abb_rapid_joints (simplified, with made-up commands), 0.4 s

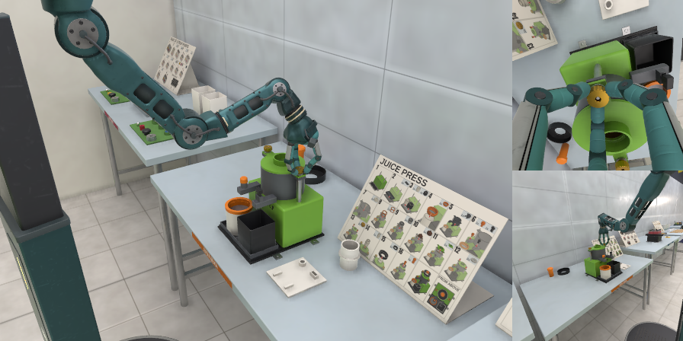R joints 16 32 80 -25 -80 -144, 568 -190 265, 0 0 -100, -57 82 0, 23, tips 0 -19 152, 17 10 152, -18 10 152. Torso joints 785. Base. Camera -247 -998 860, 55 69 -46, 77 -64 -2
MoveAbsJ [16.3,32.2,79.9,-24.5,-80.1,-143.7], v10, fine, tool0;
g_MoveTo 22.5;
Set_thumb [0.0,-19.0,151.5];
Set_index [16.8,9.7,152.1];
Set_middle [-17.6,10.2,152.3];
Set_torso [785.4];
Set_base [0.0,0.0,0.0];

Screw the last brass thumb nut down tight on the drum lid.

MoveAbsJ [15.9,32.7,79.0,-26.5,-81.3,-140.2], v20, fine, tool0;
g_MoveTo 4.4;
Set_thumb [0.0,7.0,136.5];
Set_index [-17.1,-9.5,126.4];
Set_middle [17.4,-9.9,126.3];
Set_base [0.1,0.0,0.0];
